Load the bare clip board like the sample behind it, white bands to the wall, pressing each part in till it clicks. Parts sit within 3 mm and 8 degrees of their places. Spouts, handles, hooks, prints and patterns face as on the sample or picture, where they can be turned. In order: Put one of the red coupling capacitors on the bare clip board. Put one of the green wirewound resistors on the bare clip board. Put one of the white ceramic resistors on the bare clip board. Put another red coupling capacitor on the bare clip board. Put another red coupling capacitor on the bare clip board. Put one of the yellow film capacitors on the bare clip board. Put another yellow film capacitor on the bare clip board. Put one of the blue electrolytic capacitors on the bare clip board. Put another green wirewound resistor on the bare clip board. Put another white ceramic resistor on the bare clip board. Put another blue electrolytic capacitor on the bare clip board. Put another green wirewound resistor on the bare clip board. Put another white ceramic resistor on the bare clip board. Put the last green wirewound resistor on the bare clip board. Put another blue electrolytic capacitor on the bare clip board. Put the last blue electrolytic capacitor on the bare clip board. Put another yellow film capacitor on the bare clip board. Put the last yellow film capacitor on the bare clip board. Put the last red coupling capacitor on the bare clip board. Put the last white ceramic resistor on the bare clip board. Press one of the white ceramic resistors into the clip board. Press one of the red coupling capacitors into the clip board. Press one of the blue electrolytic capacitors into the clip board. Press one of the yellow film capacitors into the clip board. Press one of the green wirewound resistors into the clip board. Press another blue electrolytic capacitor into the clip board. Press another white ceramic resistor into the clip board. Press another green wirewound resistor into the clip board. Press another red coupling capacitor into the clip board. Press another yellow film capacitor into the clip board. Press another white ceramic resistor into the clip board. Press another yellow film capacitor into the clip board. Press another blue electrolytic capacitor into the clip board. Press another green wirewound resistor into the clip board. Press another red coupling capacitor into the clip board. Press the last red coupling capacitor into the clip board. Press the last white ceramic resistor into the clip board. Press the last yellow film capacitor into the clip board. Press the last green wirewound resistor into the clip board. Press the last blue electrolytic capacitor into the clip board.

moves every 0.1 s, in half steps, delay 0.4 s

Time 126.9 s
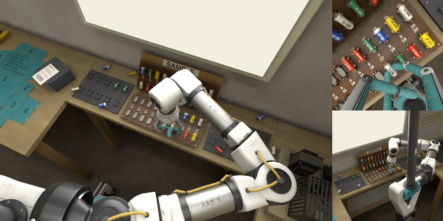C562 R500712346505599510493510401039t500553654i513509701m493504698e559644277

Ri507504500m491505497
Ri502500500m495503501
Ri499498499m499501503
Rm501500503
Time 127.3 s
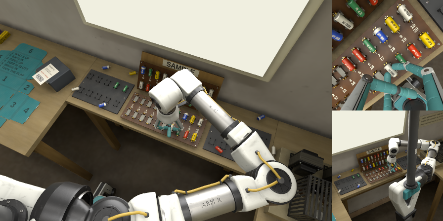C562 R500712346505599510493510401044t500553654i514510701m488507697e559644277

Rm501498504
Rm501497504
Rm499497503
Rm496498502
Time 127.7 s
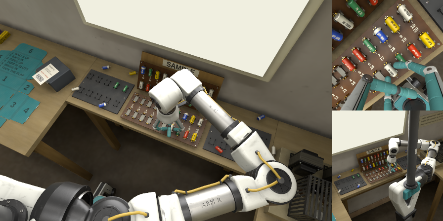C562 R500711346505599510493510401050t500553654i518511700m483511698e559644277

Rm493499499
Rm491500497
Rm489502497
Rm490504497
Rm493506500
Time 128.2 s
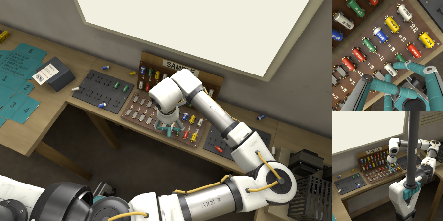C562 R500711346505599510493510401048t500553654i517510700m485509701e559644277

R497488499m497506503
R493478499m505504504
R478466505500506500500m513501503
R458456514498516501500m510498502
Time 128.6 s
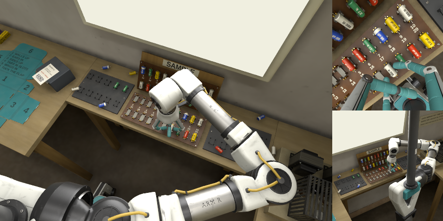C562 R500711346505599510492510401052t500553654i517510700m478509696e559644277

R421456529497534503500m501497500
R385460541499550507500m495498500e452496622
R356468551497560508500m495499499e432498647
R341476556497568508500e415500654
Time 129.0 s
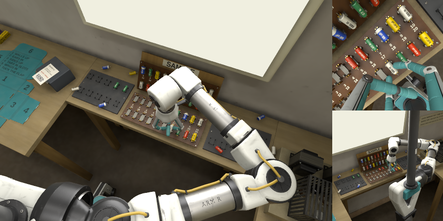C562 R498708346505599510491510401049t500553654i517510700m487513700e559643278

R334484559497570508500e399504652
R332492560497572508500e387506645
R332498560497572508500
R334504559496574506500
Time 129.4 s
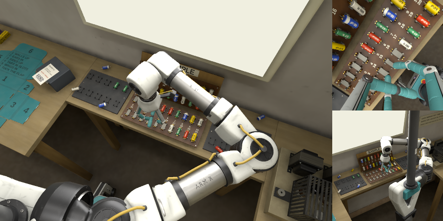C562 R481702353504600507465508407049t500553654i517510700m483510700e552642296

R336512556496572506500
R346520551496568506500
R372530542498556505500
R405536532499542503500
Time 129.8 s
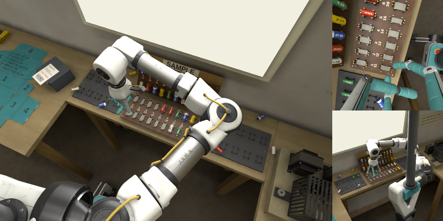C562 R457701361502600504435505424050t500553654i517510700m483510700e534643321

R443528519
R473516508501512502500
hold
hold
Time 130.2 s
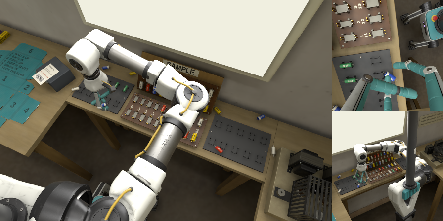C562 R431705371501600500410501456050t500553654i517510700m483510700e513645336

hold
R494510507
R491520515500502500500
R491528515
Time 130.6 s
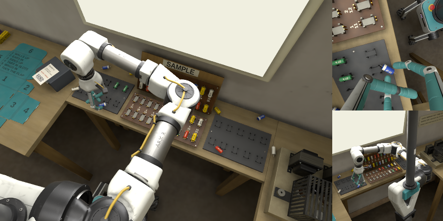C562 R426708372500600500407500463050t500553654i517510700m483510700e507647339

R493530508
R496526502
R497518499
R498510501
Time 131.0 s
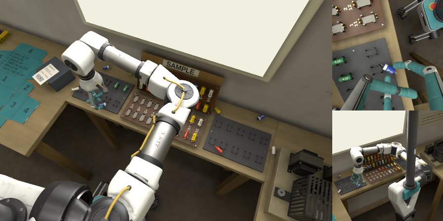C562 R425710374500600500407500464050t500553654i517510700m483510700e507648339

R497504499
hold
hold
hold
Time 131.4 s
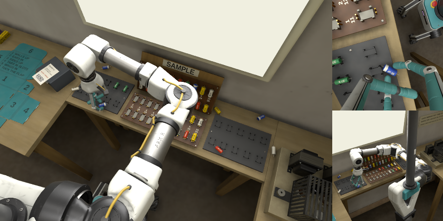C562 R425714375500600500407500464050t500553654i517510700m483510700e506651339

Ri494496500m506496500
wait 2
Ri497499499m503499500
Ri496499499m504499500
Ri495499498m506498499
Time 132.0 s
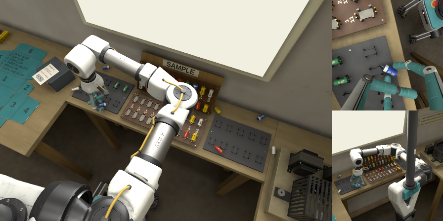C562 R425715375500600500407500464049t500553654i517510700m483510700e506651339

Ri494498498m507498498
Ri493498498m508498497
Ri492499498m509498496
hold
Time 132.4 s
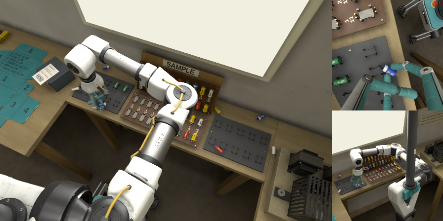C562 R425715375500600500407500464042t500553654i513507700m487507700e506651339

hold
R499492498
R499484498
R497476499
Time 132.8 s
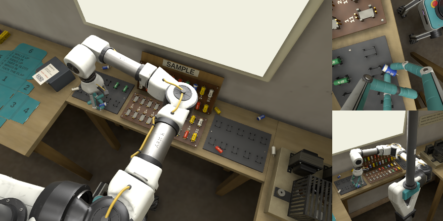C562 R425715375500600500407500464041t500553654i512506700m488506700e506651339

R499470498
R513462494500496500500
R533456485499488498500
R567456472497476499500
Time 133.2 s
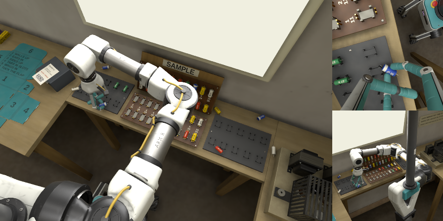C562 R425714375500600500407500464041t500553654i512506700m488506699e506651339

R598460460497466499500
R627468450497456499500
R641474443497450497500
R649482440495448498500
